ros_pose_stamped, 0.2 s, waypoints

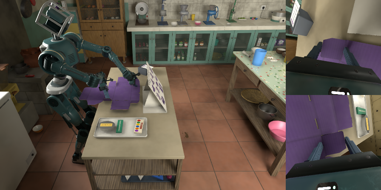R 379 -104 43, 34 -63 -69, 0 -74 67, 72. L 609 169 43, 33 62 -71, 3 -76 -65, 70. Base. Camera 734 -1469 980, -3 83 -55, 100 3 -1
right_pose: {position: {x: 0.3794, y: -0.1039, z: 0.0432}, orientation: {x: 0.918, y: 0.061, z: 0.164, w: 0.355}}
right_gripper: {position: 0.0721}
left_pose: {position: {x: 0.6094, y: 0.1688, z: 0.0428}, orientation: {x: -0.923, y: 0.046, z: -0.163, w: 0.346}}
left_gripper: {position: 0.0700}
base: {forward: 0.0000, left: 0.0000, turn_left: 0.000}

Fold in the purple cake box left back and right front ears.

right_pose: {position: {x: 0.3803, y: -0.0953, z: 0.0371}, orientation: {x: 0.913, y: 0.077, z: 0.163, w: 0.366}}
right_gripper: {position: 0.0690}
left_pose: {position: {x: 0.6060, y: 0.1597, z: 0.0381}, orientation: {x: -0.916, y: 0.054, z: -0.156, w: 0.365}}
left_gripper: {position: 0.0656}
base: {forward: 0.0001, left: 0.0001, turn_left: 0.000}
